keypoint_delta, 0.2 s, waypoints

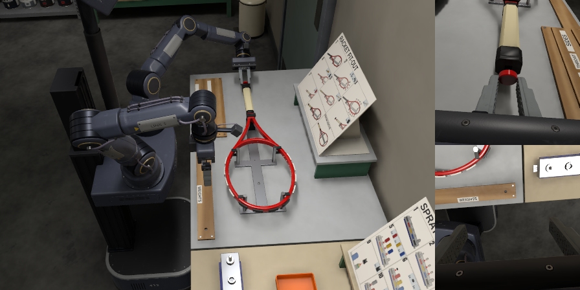R -56 885 776, 0 100 0, 6 0 -100, 110. L 97 1164 1537, 4 45 -89, -100 0 -4, 24. Base. Camera 1231, -2 72 70, 100 3 0

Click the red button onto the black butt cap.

R500500500 L500501496524501502477500500 B500500500
